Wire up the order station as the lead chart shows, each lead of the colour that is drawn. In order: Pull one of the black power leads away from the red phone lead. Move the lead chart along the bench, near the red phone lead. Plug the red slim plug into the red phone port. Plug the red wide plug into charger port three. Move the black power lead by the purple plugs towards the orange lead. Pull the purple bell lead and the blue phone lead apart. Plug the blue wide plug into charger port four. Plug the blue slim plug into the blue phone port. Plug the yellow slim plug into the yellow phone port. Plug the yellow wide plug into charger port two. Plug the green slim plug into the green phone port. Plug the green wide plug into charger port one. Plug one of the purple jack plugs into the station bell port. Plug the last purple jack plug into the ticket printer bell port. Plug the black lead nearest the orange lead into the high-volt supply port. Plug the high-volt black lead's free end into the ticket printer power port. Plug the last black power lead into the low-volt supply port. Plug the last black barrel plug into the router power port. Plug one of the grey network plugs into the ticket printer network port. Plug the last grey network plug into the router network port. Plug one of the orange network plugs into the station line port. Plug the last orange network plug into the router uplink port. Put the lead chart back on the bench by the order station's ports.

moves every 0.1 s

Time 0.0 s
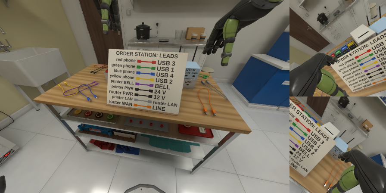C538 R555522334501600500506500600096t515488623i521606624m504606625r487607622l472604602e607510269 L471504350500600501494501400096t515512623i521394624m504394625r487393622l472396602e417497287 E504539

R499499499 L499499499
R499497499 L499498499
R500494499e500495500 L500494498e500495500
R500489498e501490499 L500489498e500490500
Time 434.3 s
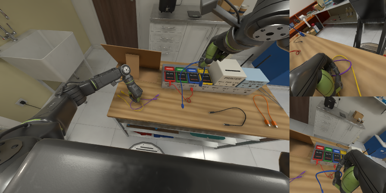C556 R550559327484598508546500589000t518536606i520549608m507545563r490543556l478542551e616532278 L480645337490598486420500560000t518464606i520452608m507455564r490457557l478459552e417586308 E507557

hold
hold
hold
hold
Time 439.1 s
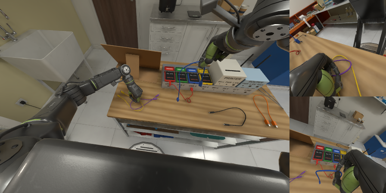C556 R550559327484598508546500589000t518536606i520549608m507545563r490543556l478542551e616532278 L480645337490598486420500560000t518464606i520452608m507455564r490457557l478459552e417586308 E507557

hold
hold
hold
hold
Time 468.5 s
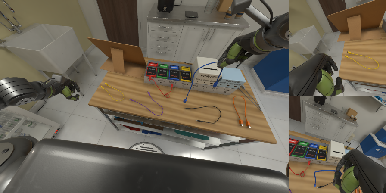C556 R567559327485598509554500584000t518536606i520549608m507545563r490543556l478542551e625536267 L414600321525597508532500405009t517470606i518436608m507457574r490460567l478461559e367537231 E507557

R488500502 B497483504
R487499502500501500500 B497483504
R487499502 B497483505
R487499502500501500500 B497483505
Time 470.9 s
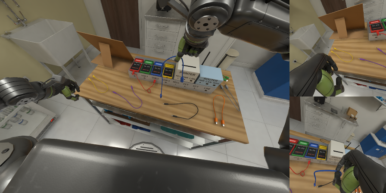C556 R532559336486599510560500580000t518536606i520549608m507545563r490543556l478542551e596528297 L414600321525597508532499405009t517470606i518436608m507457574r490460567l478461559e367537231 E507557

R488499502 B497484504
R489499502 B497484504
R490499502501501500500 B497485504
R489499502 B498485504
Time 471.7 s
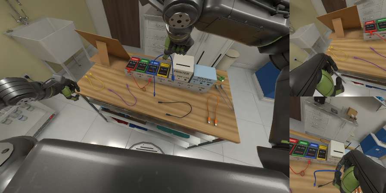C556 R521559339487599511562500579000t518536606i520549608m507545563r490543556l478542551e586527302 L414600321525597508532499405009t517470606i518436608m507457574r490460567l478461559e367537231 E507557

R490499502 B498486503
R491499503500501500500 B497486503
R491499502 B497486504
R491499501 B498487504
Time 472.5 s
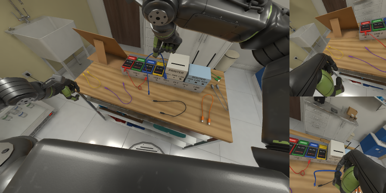C556 R513559342487599510564500577000t518536606i520549608m507545563r490543556l478542551e577525305 L414600321525597508532499405009t517470606i518436608m507457574r490460567l478461559e368537231 E507557

R493499501 B498489502
R493499501501501501500 B498489503
R492499502 B498489503
R493499501 B498490503
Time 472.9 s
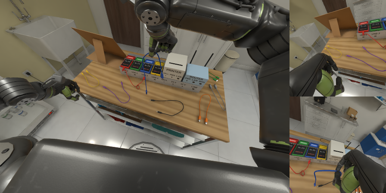C556 R509559343487598511564500577000t518536606i520549608m507545563r490543556l478542551e573525306 L414600321525597508532499405009t517470606i518436608m507457574r490460567l478461559e368537231 E507557

R494499501 B498491502
R494499501500501500500 B498491502
R494499501 B498491502
R495498501 B499492502
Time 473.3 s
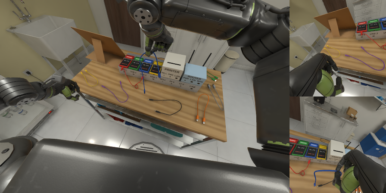C556 R506559344487598511565500576000t518536606i520549608m507545563r490543556l478542551e570525307 L414600321525597508532499405009t517470606i518436608m507457574r490460567l478461559e368537231 E507557

R495499501 B499492502
R495499501 B499492502
R496499500 B499493502
R497499500500501500500 B499494502
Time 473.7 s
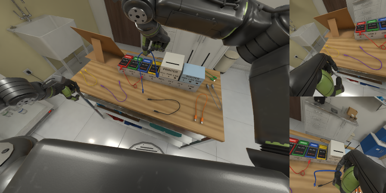C556 R503559345487598511565500576000t518536606i520549608m507545563r490543556l478542551e567525307 L414600321525597508532499405009t517470606i518436608m507457574r490460567l478461559e367537231 E507557

R496499501 B499494501
R496499500 B499494501
R497499500 B499495501
R498499500 B499495502
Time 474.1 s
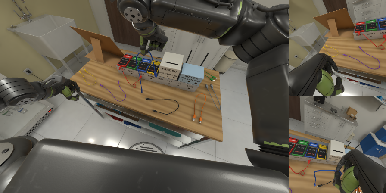C556 R502559346487599511566500575000t518536606i520549608m507545563r490543556l478542551e565525308 L414600321525597508532499405009t517470606i518436608m507457574r490460567l478461559e368537231 E507557

R498499500 B499495501
R498499499 B499496501
R499498499 B499497501
R499498500 B499497501
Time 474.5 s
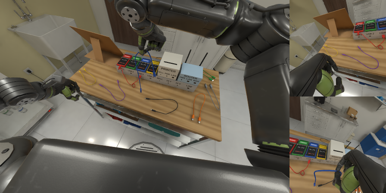C556 R500559346487598511566500575000t518536606i520549608m507545563r490543556l478542551e563525308 L414600321525597508532500405009t517470606i518436608m507457574r490460567l478461559e367537231 E507557

R499499500
R500499499 B500498500
R500499499
hold
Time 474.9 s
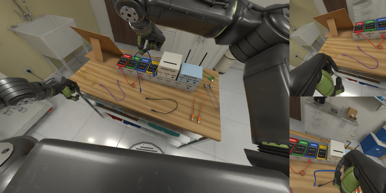C556 R500559347487599511566500575000t518536606i520549608m507545563r490543556l478542551e563525308 L414600321525597508532499405009t517470606i518436608m507457574r490460567l478461559e368537231 E507557

hold
hold
hold
B499494502
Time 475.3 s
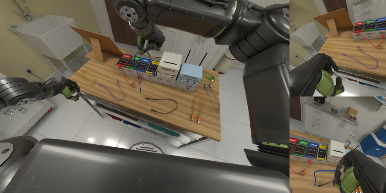C556 R500559347487598511566500575000t518536606i520549608m507545563r490543556l478542551e563525308 L414600321525597508532499405009t517470606i518436608m507457574r490460567l478461559e368537231 E507557

B498483505
B496469508
B494457512
B493448515
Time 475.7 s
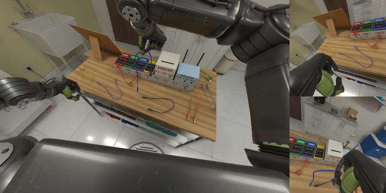C556 R501559346487599511566500575000t518536606i520549608m507545563r490543556l478542551e567525307 L416600320525596508532499405009t517470606i518436608m507457574r490460567l478461559e370537231 E507557

B493442516
B492440516
B493442516
B494448515
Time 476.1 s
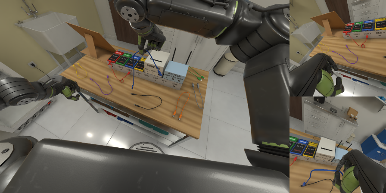C556 R500559347487598511566500575000t518536606i520549608m507545563r490543556l478542551e562525308 L414600321525597508532500405009t517470606i518436608m507457574r490460567l478461559e367537232 E507557

B494456513
B495468509
B498481505
hold
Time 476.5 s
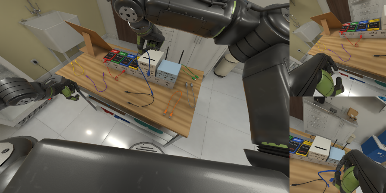C556 R499559347486598512566500575000t518536606i520549608m507545563r490543556l478542551e561525309 L414600321524597508532500405009t517470606i518436608m507457574r490460567l478461559e365537232 E507557

hold
hold
hold
hold
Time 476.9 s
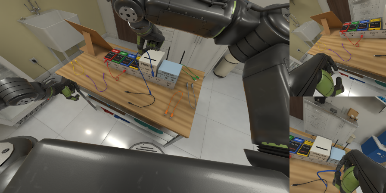C556 R500559346487599511566500575000t518536606i520549608m507545563r490543556l478542551e564525307 L415601321525596508532499405009t517470606i518436608m507457574r490460567l478461559e369537231 E507557

hold
hold
hold
hold
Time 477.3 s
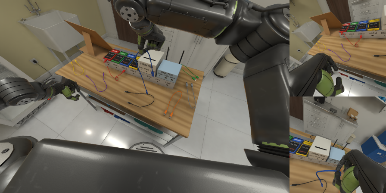C556 R500559347487598511566500575000t518536606i520549608m507545563r490543556l478542551e563525308 L414600321525597508532500405009t517470606i518436608m507457574r490460567l478461559e367537231 E507557

hold
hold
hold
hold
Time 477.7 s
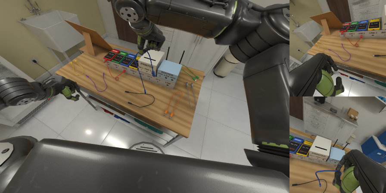C556 R500559346487598511566500575000t518536606i520549608m507545563r490543556l478542551e563525308 L415600321525597508532499405009t517470606i518436608m507457574r490460567l478461559e368537231 E507557

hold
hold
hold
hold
